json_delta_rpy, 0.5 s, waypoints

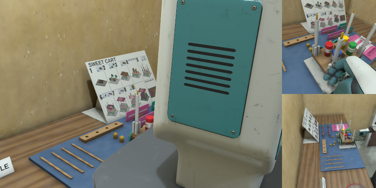R 249 -375 162, 39 23 -89, 41 -91 -6, 24, tips 15 28 125, 24 67 125, 6 66 125, -10 40 66, -22 39 60. Base. Camera -130 404 617, 47 -81 -34, -86 -51 3

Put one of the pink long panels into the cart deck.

{"arm": {"position": {"x": 101.3, "y": 33.5, "z": 18.3}, "rotation": {"roll": -5.8, "pitch": 9.8, "yaw": 22.3}, "thumb": {"thumb_x": 0.1, "thumb_y": -0.4, "thumb_z": 0.1}, "index": {"index_x": 0.0, "index_y": -0.1, "index_z": 0.0}, "middle": {"middle_x": 0.4, "middle_y": 0.5, "middle_z": 0.2}, "ring": {"ring_x": -0.1, "ring_y": -0.1, "ring_z": -0.7}, "little": {"little_x": 0.0, "little_y": 0.4, "little_z": -0.5}}, "base": {"forward": 0.0, "left": -0.1, "turn_left": 0.0}}
